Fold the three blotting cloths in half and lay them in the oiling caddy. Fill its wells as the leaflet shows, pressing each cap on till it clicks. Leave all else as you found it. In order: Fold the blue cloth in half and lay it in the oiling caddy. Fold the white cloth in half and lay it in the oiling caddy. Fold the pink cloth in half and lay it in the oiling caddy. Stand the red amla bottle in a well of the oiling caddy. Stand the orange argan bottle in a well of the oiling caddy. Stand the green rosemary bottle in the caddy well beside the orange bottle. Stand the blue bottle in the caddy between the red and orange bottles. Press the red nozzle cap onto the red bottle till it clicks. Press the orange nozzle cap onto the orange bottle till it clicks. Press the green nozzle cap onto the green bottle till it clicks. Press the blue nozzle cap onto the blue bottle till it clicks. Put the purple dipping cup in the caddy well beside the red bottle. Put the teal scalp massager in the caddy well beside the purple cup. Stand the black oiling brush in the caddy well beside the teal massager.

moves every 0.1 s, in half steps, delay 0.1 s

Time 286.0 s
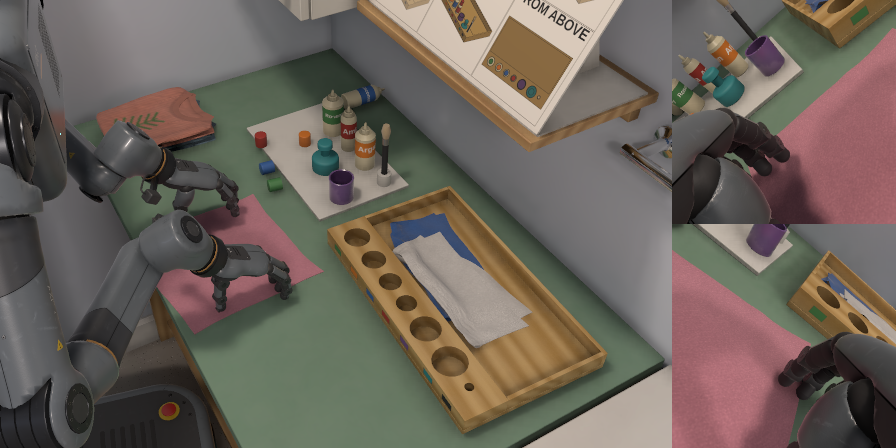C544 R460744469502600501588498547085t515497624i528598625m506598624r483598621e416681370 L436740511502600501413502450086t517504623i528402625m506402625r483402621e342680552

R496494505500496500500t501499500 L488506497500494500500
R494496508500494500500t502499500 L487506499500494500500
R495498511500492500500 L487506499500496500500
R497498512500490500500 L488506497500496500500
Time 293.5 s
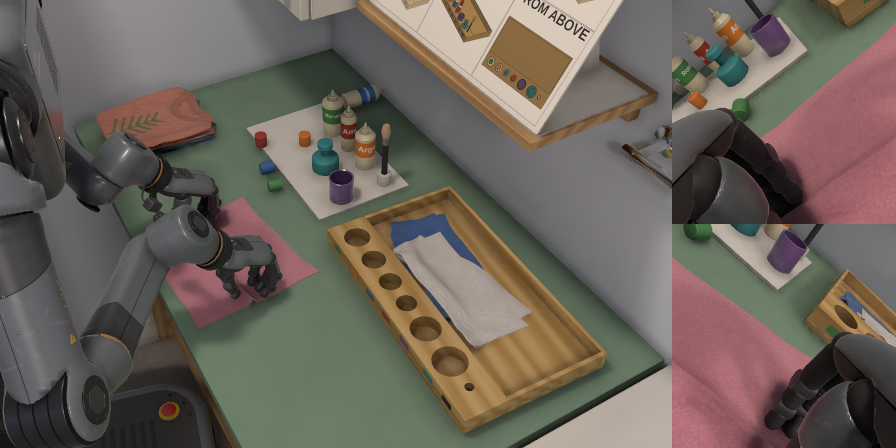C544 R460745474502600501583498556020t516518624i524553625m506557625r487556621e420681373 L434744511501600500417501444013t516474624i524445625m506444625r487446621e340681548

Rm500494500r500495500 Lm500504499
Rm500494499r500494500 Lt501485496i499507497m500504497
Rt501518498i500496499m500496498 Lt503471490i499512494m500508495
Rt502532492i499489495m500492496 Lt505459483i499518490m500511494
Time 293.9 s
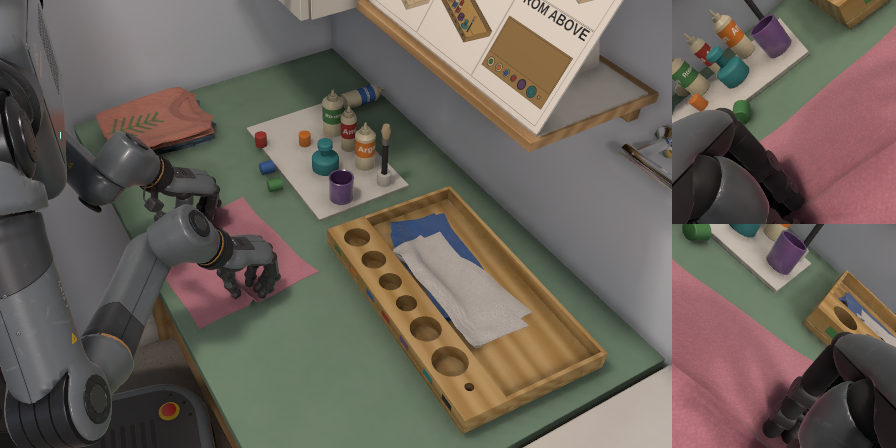C544 R460744474502600501583498556016t517517624i523546624m506552626r487550621e421681373 L434744512501600501417502444008t517474624i524452624m506447625r487452621e340681548

Rt505544485i499483491m500490495 Li499518491
Rt505540483i499484491m500490495 Li498519490
Lt505467484i498521490m500508496
Rt505535484m500492496 Li498521489m500509496
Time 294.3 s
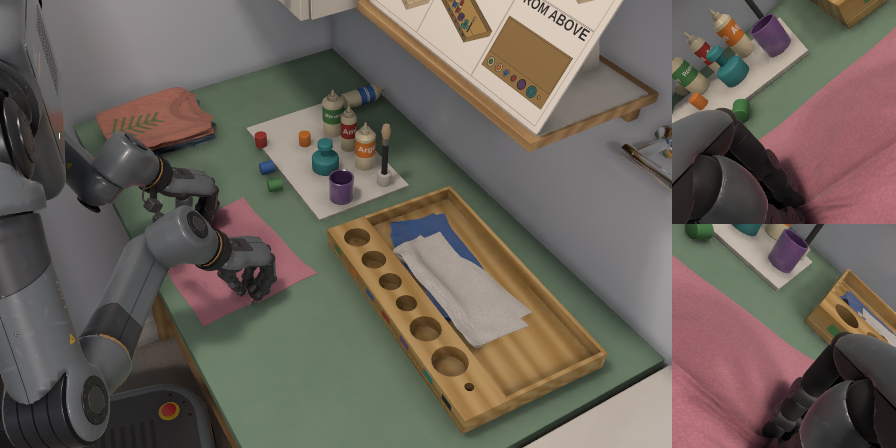C544 R460745474501600501583498556000t516531623i523543622m506545622r487547621e420681373 L434744512501600501417502444000t516464622i524452624m506451623r487452621e340681548

Lt505466484
Rt506535484 Lt506465483i498521489m500510496
Lm500510495
Rt506535484
Lt506464483m500510495
hold
Rt506535484
Lt505464482m500511494
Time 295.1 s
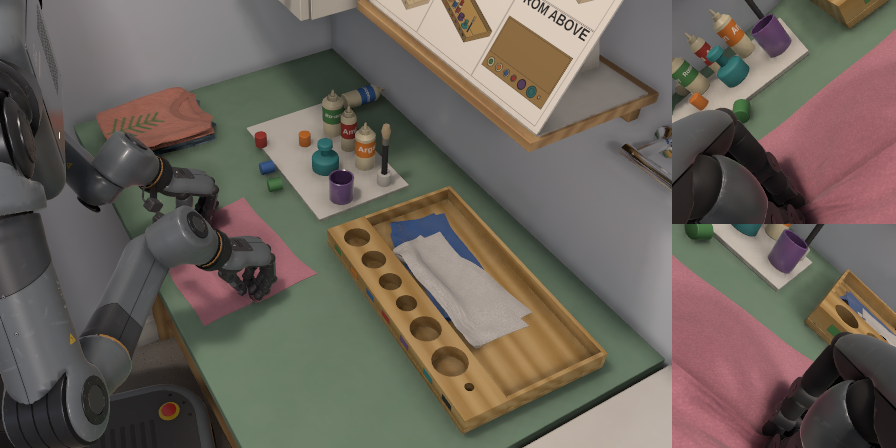C544 R460745474502600501583498556000t516532622i523544623m506545623r487547621e420681373 L434744512501600501417502444000t516464623i524452624m506452624r487452621e340681548

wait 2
R503504499501500498500t505533486i499484491m500493496r500501500 L500510500501500498500t505466484i498520490m500510495r500499501
R503504499502500496500t503520493i500499498m500505500r499509501 L498510499502500496500t503481492i500506496m500498498r499490502
R503504499502500496500t502497500i502520503m500522502r498519501 L497508501503500497500t501507500i501484502m500481502r498475502
R503504499502500496500t501482501i503529502m500531501r498528500 L498508499503500497500t500521501i502474501m500470502r498475500
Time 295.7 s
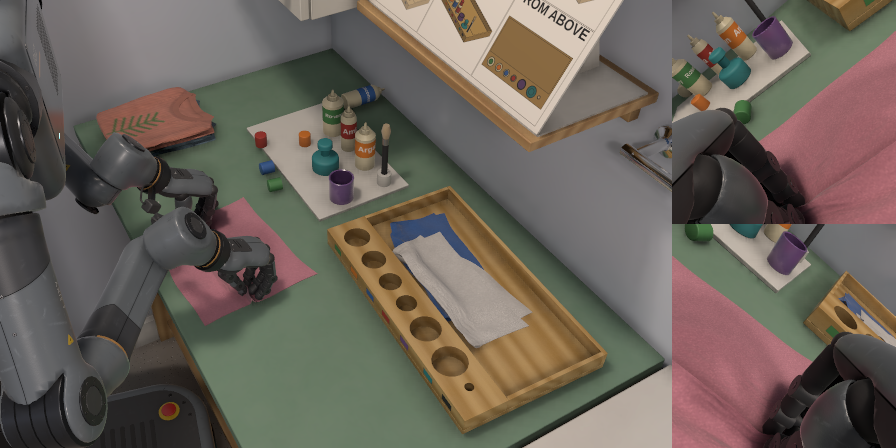C544 R459745474503600502583496556000t516534622i524547623m506548623r487552622e420681372 L434744511503600502417504444000t516463623i524450625m506450624r487447622e339681548

R503504499503500497500t501478502i502526501m500528501 L498506499503500497500t500525501i502475500m500475500
Rt500477501i503526498m500520499r499511499 L496506498t500526500i502475498m500480499r499491498
R497506497501500498500t500480500i501515498m500509500r500505499 L493508497t500522499i501489498r499494499
Rt500481500i500504500 L490508494t500520500i500497500m500496500
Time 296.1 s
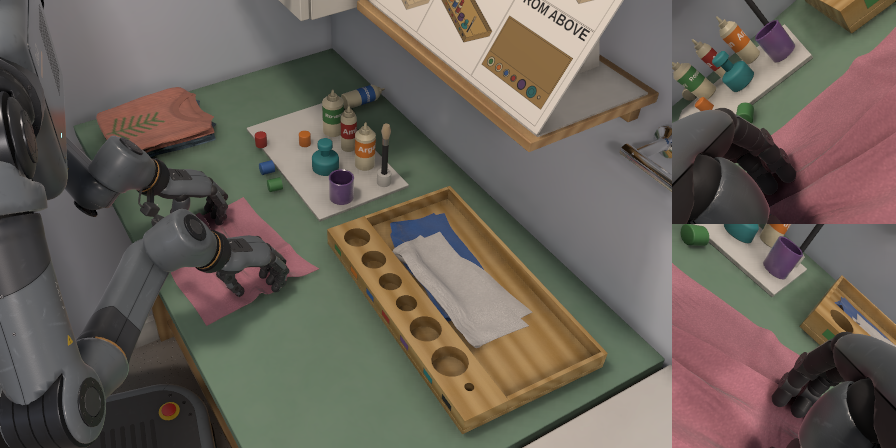C544 R460745474505600504583494556036t517524623i526575625m506578624r485576621e419681372 L434744512505600504418506444036t517476622i526424625m506423624r485426621e339681548

R493506495t500483500i500498501 L488506493t500518500m500501500r500498500
R493506495t500493501i500499501m500503501r500499500 L488506493t500501501m500501500r500502500
R493508495t500508500i500496500m500500501 L488506493t501483499i499508499m500504499
R493508495t501522498i499491500m500497500 L488506493t502469495i499515498m500508499
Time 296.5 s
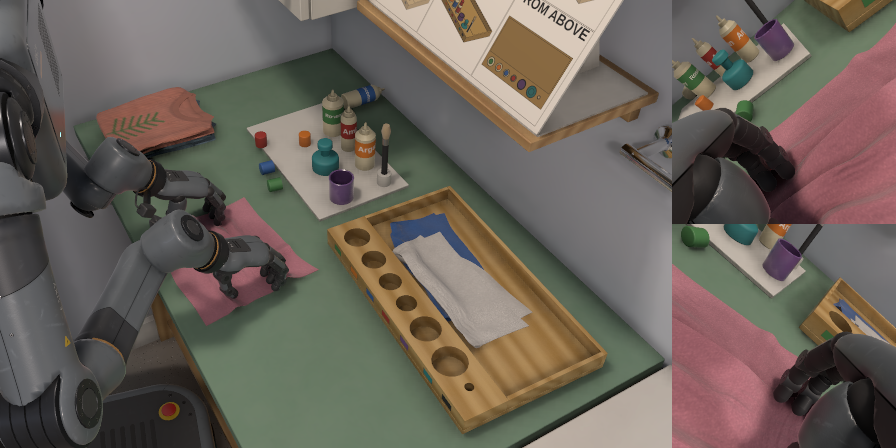C544 R460744474506600504583493556049t518514623i527580624m506580624r485577621e418681372 L432744511505600503418506444047t517485622i526421625m506420624r485423621e338680548

Rt502532493i499484498m500493499 L491506496501500498500t503467492i499517497m500509499
R500506496t502526494i499487498m500493499r500498500 L494504498t502477494m500509499r500505500
Rt501512497m500493499r501494500 L495502496t500495499m500507499r501509500
R498500499t498475505i501511502m500504501r500502500 L493500495t499507504i500501501m500504500r501510500
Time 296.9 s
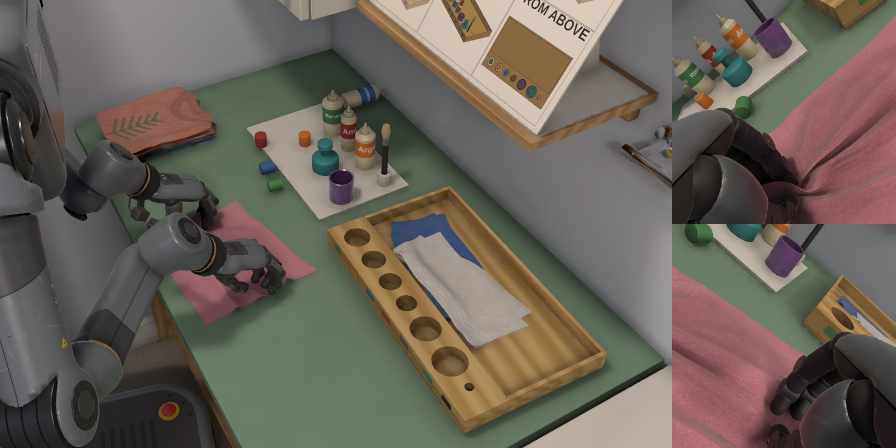C544 R459745473505600504583493556010t519543618i525565623m506574623r485575621e418681371 L430745509505600504418506444003t519453616i525437622m506430623r485426621e337680547

Rt498472506i501513502 L492500494t498510505i500499501m500502501r501508500
R496500498 Lt499510504
Rt499484502 L496502498t499507503i500498501r500503500
Rt499486501i500504500r500501500 Lt499505502m500501501r500503500
